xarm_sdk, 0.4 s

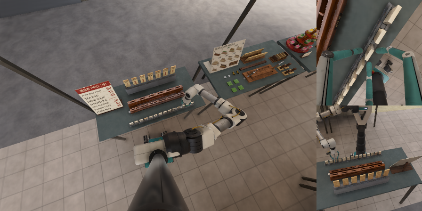R 388 -372 69, 0 0 -100, -99 -14 0, 40, tips 0 -26 200, 22 13 200, -23 13 200. Base. Camera 31 -23 1158, 35 -7 -93, -20 -98 -1
arm.set_servo_cartesian([388.4, -371.6, 69.5, -180.0, 0.0, -82.2])
arm.set_gripper_position(192)
arm.move_thumb(0.0, -26.5, 199.8)
arm.move_index(22.4, 13.4, 199.6)
arm.move_middle(-22.6, 12.9, 199.6)
base.move(0.0, 0.0, 0.0)

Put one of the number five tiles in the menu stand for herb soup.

arm.set_servo_cartesian([389.1, -371.0, 58.2, -179.8, 0.0, -82.2])
arm.set_gripper_position(188)
arm.move_thumb(0.0, -25.6, 200.3)
arm.move_index(21.3, 12.9, 200.1)
arm.move_middle(-21.5, 12.3, 200.1)
base.move(0.0, 0.2, 0.0)
